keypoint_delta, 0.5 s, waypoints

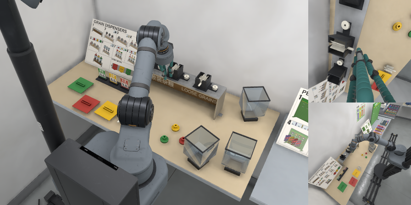R 63 950 1209, 15 96 23, 44 15 -88, 24. Base. Camera 1164, 0 69 72, 100 1 0

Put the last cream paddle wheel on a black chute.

R349573405492506484492502483
